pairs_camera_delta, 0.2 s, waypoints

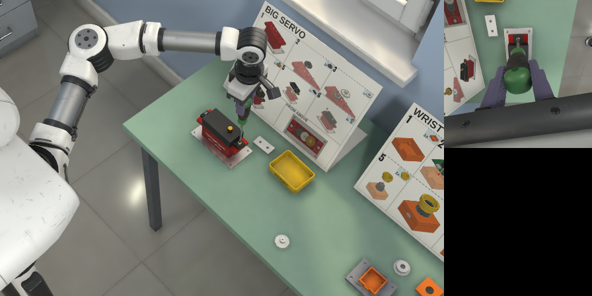R 58 -108 1552, -4 53 84, -57 68 -46, 31. Camera 1494, 5 -54 -84

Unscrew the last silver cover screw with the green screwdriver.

position x=+1 y=+0 z=+1 rotation rx=+1.4 ry=-15.1 rz=-23.5 grip=-10
